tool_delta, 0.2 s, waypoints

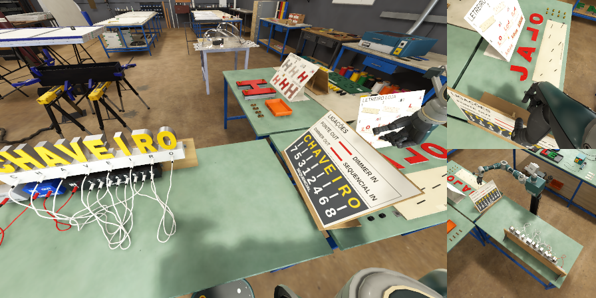R 535 350 397, -51 80 31, 86 51 9, 21, tips 17 22 106, 17 73 108, 7 44 75, -10 40 66, -21 40 59. Base. Head -11 46. Camera 667, 0 72 70, 100 0 0

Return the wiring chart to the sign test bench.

R493500512500500500501t500500500i500499500m500500500r500500500l500500500 B500500500 E500500
